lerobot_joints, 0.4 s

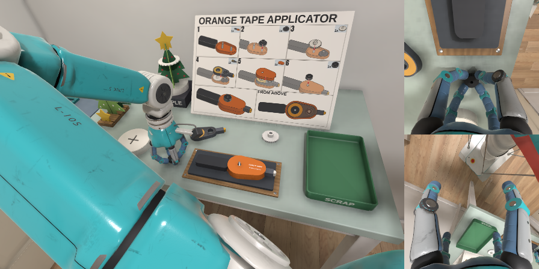R joints 108 21 -68 107 106 -90 19, 286 43 152, 0 0 -100, 0 100 0, 126, tips 0 -73 123, 72 0 123, 0 72 123, -72 0 123. L joints 32 123 -64 113 -68 52 -119, 264 591 16, 0 0 -100, -47 -88 0, 21, tips 0 17 122, 17 0 122, 0 -18 122, -18 0 122. Torso joints 353. Camera 17 249 465, 55 49 -68, 57 -81 -12
{"right_j1.pos": 108.4, "right_j2.pos": 21.3, "right_j3.pos": -68.5, "right_j4.pos": 107.0, "right_j5.pos": 105.9, "right_j6.pos": -90.0, "right_j7.pos": 19.1, "right_grip.pos": 100, "right_thumb_x.pos": 0.0, "right_thumb_y.pos": -72.5, "right_thumb_z.pos": 123.2, "right_index_x.pos": 72.4, "right_index_y.pos": 0.0, "right_index_z.pos": 123.3, "right_middle_x.pos": 0.0, "right_middle_y.pos": 72.4, "right_middle_z.pos": 123.3, "right_ring_x.pos": -72.4, "right_ring_y.pos": 0.0, "right_ring_z.pos": 123.3, "left_j1.pos": 32.3, "left_j2.pos": 123.3, "left_j3.pos": -64.0, "left_j4.pos": 113.3, "left_j5.pos": -68.2, "left_j6.pos": 51.9, "left_j7.pos": -119.4, "left_grip.pos": 17, "left_thumb_x.pos": 0.0, "left_thumb_y.pos": 16.9, "left_thumb_z.pos": 122.3, "left_index_x.pos": 16.7, "left_index_y.pos": 0.0, "left_index_z.pos": 122.5, "left_middle_x.pos": 0.0, "left_middle_y.pos": -17.7, "left_middle_z.pos": 122.2, "left_ring_x.pos": -17.7, "left_ring_y.pos": 0.0, "left_ring_z.pos": 122.3, "t1.pos": 352.6}

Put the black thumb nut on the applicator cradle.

{"right_j1.pos": 108.4, "right_j2.pos": 21.3, "right_j3.pos": -68.5, "right_j4.pos": 107.0, "right_j5.pos": 105.9, "right_j6.pos": -90.0, "right_j7.pos": 19.1, "right_grip.pos": 100, "right_thumb_x.pos": 0.0, "right_thumb_y.pos": -72.5, "right_thumb_z.pos": 123.2, "right_index_x.pos": 72.3, "right_index_y.pos": 0.0, "right_index_z.pos": 123.3, "right_middle_x.pos": 0.0, "right_middle_y.pos": 72.3, "right_middle_z.pos": 123.3, "right_ring_x.pos": -72.3, "right_ring_y.pos": 0.0, "right_ring_z.pos": 123.3, "left_j1.pos": 32.3, "left_j2.pos": 123.3, "left_j3.pos": -64.0, "left_j4.pos": 113.3, "left_j5.pos": -68.2, "left_j6.pos": 51.9, "left_j7.pos": -119.4, "left_grip.pos": 24, "left_thumb_x.pos": 0.0, "left_thumb_y.pos": 22.3, "left_thumb_z.pos": 122.5, "left_index_x.pos": 20.4, "left_index_y.pos": 0.0, "left_index_z.pos": 122.7, "left_middle_x.pos": 0.0, "left_middle_y.pos": -21.4, "left_middle_z.pos": 122.4, "left_ring_x.pos": -23.1, "left_ring_y.pos": 0.0, "left_ring_z.pos": 122.5, "t1.pos": 352.6}
